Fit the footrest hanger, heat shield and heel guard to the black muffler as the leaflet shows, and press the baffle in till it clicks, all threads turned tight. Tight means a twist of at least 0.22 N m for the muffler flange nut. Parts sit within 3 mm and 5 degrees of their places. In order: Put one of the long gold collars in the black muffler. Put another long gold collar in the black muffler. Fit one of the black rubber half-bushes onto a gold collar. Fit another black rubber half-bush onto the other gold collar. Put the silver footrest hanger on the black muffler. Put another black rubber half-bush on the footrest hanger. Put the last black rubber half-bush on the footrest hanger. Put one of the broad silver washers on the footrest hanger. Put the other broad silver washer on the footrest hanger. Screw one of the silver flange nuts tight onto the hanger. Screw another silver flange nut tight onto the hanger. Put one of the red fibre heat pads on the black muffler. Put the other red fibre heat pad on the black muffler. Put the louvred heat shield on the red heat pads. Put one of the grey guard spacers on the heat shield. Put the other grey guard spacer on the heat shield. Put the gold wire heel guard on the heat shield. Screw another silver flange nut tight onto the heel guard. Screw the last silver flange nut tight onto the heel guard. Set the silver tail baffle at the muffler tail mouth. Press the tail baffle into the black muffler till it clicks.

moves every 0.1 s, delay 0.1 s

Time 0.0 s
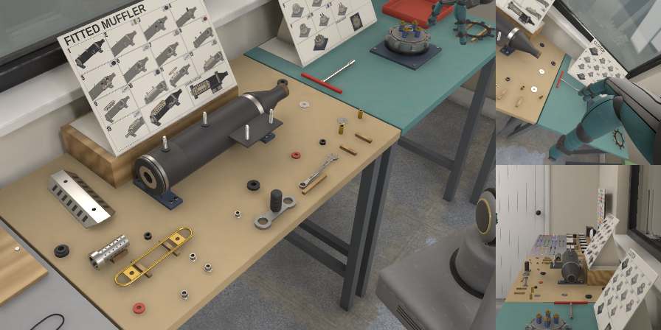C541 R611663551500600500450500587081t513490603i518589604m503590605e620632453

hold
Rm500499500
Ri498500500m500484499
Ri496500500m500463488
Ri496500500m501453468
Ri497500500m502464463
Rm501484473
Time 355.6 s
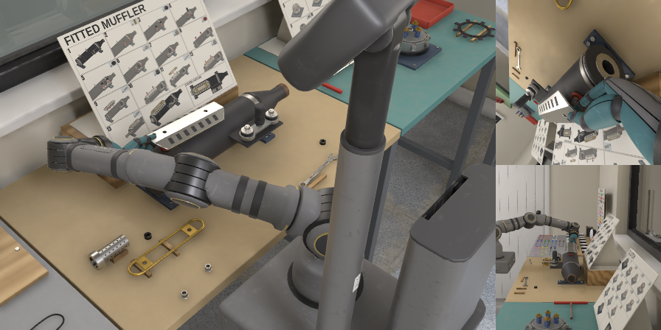C541 R446711516571479567515598515000t514538603i514547603m506538553e475681447

R502500499
hold
R501501501
R500501501
R500501501
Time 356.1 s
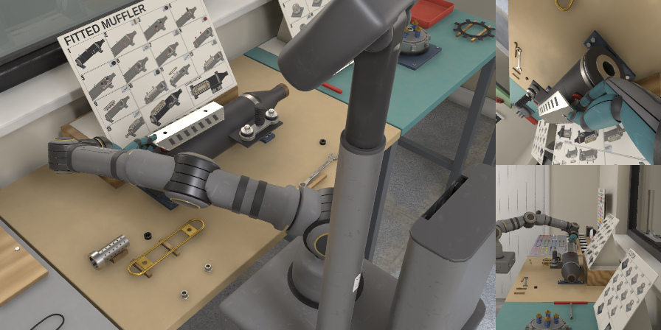C541 R446711515571479567515598516000t514538603i514547603m506538553e475680447

hold
R500500501
hold
hold
hold
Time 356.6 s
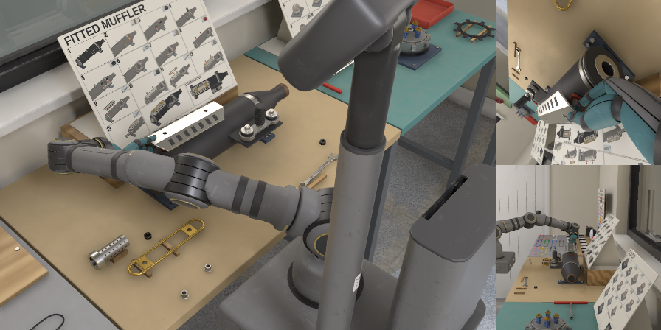C541 R446712515571479567515598515000t514538603i514547603m506538553e475681447

hold
R500500500
hold
R500500499
R500500500
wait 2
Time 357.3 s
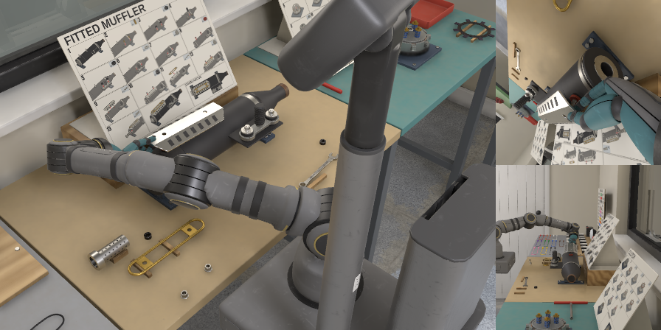C541 R446712515571479567515598515000t514538603i514547603m506538553e475682447

R500499500
hold
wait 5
R500499500
hold
hold
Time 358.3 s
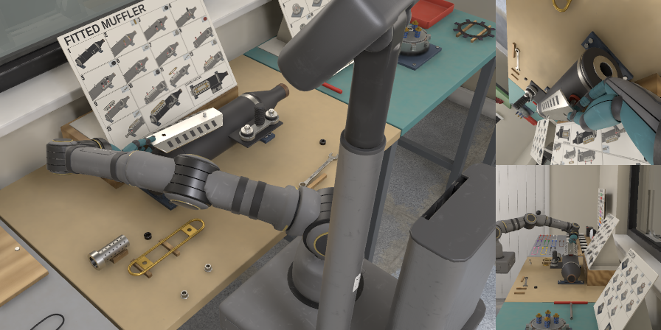C541 R445712515571479567515598515000t514538603i514547603m506538553e475682447

hold
R501499499
hold
R502499499500500500500
R501500499499500501500
R501500499498500502500
R501500500496500503500
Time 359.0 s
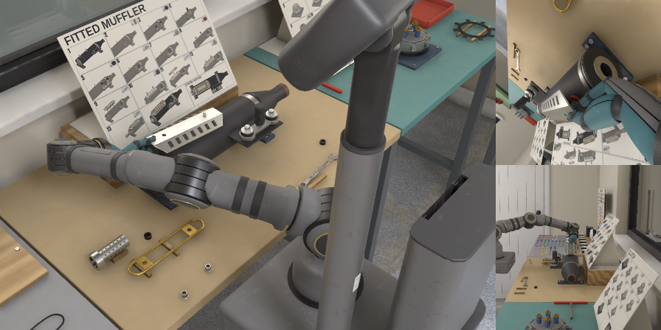C541 R446712515571480567514598515000t514538603i514547603m506538553e475681447

R501500500495500504500
R500501500494500505500
R501501500494500506500e502491499
R501501500493500507500
R500501500492500508500
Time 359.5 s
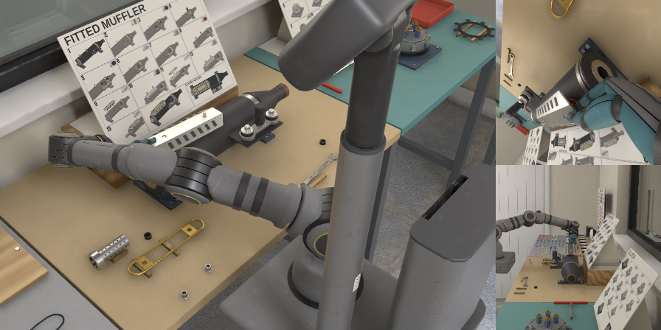C541 R446713515572489569508599507000t514538603i514547603m506538553e476678447

R500501500491500508500
R500501500490500509500
R500502500489500510500t504532477i506472483
R501502500487500512500
R501502500486500513500
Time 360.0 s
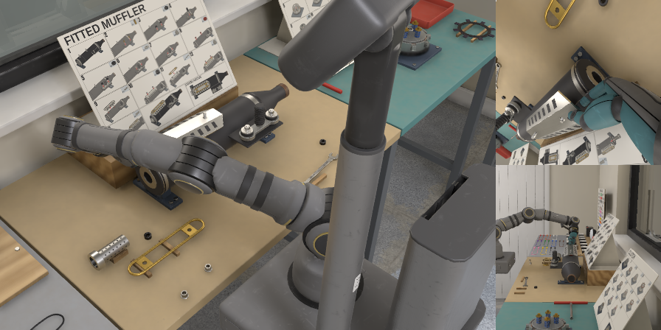C541 R446714515572509569494600493000t514539602i514548604m506538553e478672448

R500501500486500513500
R500501501486500513500t505530479i507470481
R500501501486500513500
R501500500485500513500
R501500500485500513500
